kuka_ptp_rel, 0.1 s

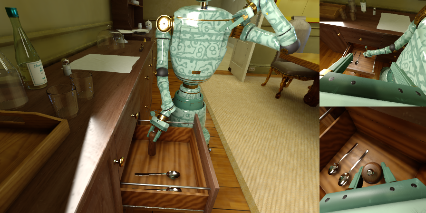R joints 20 1 -13 62 126 62 58, 513 -275 174, 45 -43 -78, -69 -73 0, 47. L joints 80 44 -26 141 -105 99 -25, 331 83 778, 15 -77 -62, -99 -7 -15, 110. Torso joints 262. Camera 1293 -225 833, -87 -1 -49, -4 100 4

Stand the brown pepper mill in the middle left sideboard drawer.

R: PTP_REL {A1 0.20, A2 -0.08, A3 0.00, A4 -0.70, A5 -0.10, A6 -0.47, A7 0.52}
R: GRIP(36.7)
